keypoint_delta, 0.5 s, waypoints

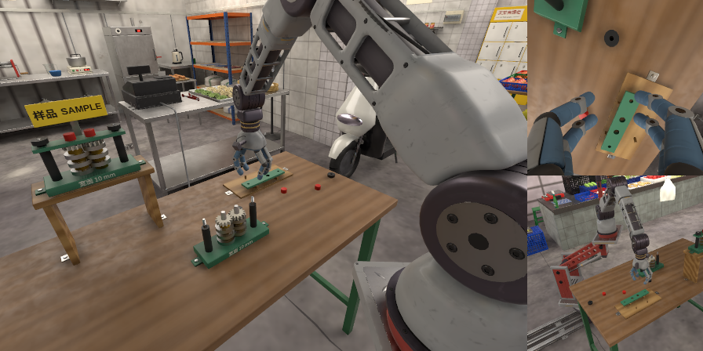R -44 416 778, 1 100 1, -88 1 48, 56, tips 19 -36 146, 18 36 147, -18 36 147, -18 -35 146. Base. Camera 516, -1 49 87, 100 2 0

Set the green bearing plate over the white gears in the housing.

R534540578485499474517499526t500500500i500500500m500500500r500500500
